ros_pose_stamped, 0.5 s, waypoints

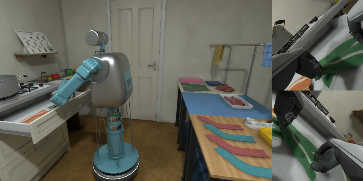R 485 -73 817, 10 -1 -99, 99 -7 10, 23, tips 15 28 125, 21 66 126, 4 66 125. L 515 90 827, 10 0 -99, -99 -4 -10, 0, tips 15 -40 124, 21 -47 124, 4 -49 125. Base. Camera -461 1181 1322, 20 -94 -29, -98 -21 0
right_pose: {position: {x: 0.4850, y: -0.0728, z: 0.8165}, orientation: {x: 0.731, y: 0.681, z: 0.035, w: 0.037}}
right_gripper: {position: 0.0234}
right_thumb: {thumb_x: 0.0154, thumb_y: 0.0276, thumb_z: 0.1249}
right_index: {index_x: 0.0209, index_y: 0.0659, index_z: 0.1258}
right_middle: {middle_x: 0.0042, middle_y: 0.0662, middle_z: 0.1251}
left_pose: {position: {x: 0.5149, y: 0.0901, z: 0.8269}, orientation: {x: -0.719, y: 0.694, z: -0.036, w: 0.036}}
left_gripper: {position: 0.0000}
left_thumb: {thumb_x: 0.0151, thumb_y: -0.0400, thumb_z: 0.1242}
left_index: {index_x: 0.0206, index_y: -0.0475, index_z: 0.1243}
left_middle: {middle_x: 0.0041, middle_y: -0.0495, middle_z: 0.1253}
base: {forward: 0.0000, left: 0.0000, turn_left: 0.000}

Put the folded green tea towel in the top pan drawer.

right_pose: {position: {x: 0.4837, y: -0.0725, z: 0.7873}, orientation: {x: 0.755, y: 0.654, z: 0.036, w: 0.040}}
right_gripper: {position: 0.0236}
right_thumb: {thumb_x: 0.0150, thumb_y: 0.0269, thumb_z: 0.1244}
right_index: {index_x: 0.0208, index_y: 0.0658, index_z: 0.1258}
right_middle: {middle_x: 0.0042, middle_y: 0.0663, middle_z: 0.1255}
left_pose: {position: {x: 0.5170, y: 0.0903, z: 0.8347}, orientation: {x: -0.719, y: 0.693, z: -0.036, w: 0.036}}
left_gripper: {position: 0.0003}
left_thumb: {thumb_x: 0.0177, thumb_y: -0.0599, thumb_z: 0.1162}
left_index: {index_x: 0.0196, index_y: -0.0363, index_z: 0.1193}
left_middle: {middle_x: 0.0046, middle_y: -0.0423, middle_z: 0.1217}
base: {forward: -0.0001, left: -0.0001, turn_left: 0.000}
